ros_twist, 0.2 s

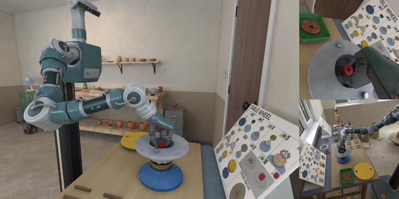R 588 -226 140, -2 0 -100, 82 57 -2, 13, tips 14 28 124, 16 68 125, 7 44 66, -9 41 58, -21 40 53. Base. Camera 701 -738 400, -29 94 -17, 95 30 1

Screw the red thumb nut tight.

twist: {linear: {x: 0.001, y: 0.002, z: 0.001}, angular: {x: 0.00, y: -0.01, z: -1.90}}
gripper: {position: 0.000}
thumb: {thumb_x: 0.000, thumb_y: 0.000, thumb_z: 0.000}
index: {index_x: 0.000, index_y: 0.000, index_z: 0.000}
middle: {middle_x: 0.000, middle_y: 0.000, middle_z: -0.014}
ring: {ring_x: -0.005, ring_y: 0.001, ring_z: -0.003}
little: {little_x: -0.001, little_y: 0.006, little_z: -0.009}
cmd_vel: {linear: {x: 0.000, y: 0.000}, angular: {z: 0.00}}
